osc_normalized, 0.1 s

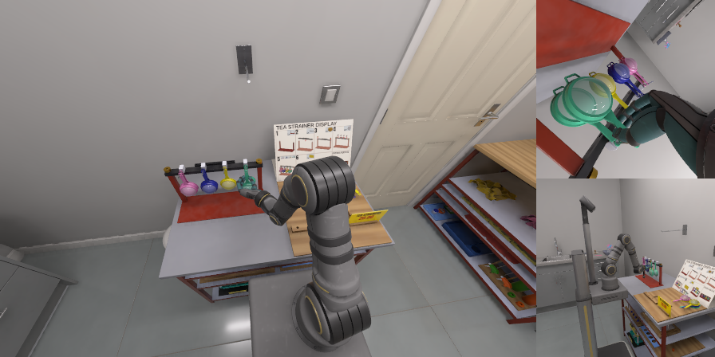R 521 165 1017, 100 -1 0, 1 100 -2, 11, tips 13 27 104, 17 50 105, 3 50 105. Base. Head -8 47. Camera 18 148 1554, 68 -9 -73, -14 -99 0

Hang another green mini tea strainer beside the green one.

[0.040, -0.004, -0.006, 0.000, 0.000, 0.000, 1.00, -0.014, -0.002, -0.001, 0.000, 0.000, 0.000, 0.000, 0.000, 0.000, 0.000, 0.000, 0.000, 0.000, 0.000]
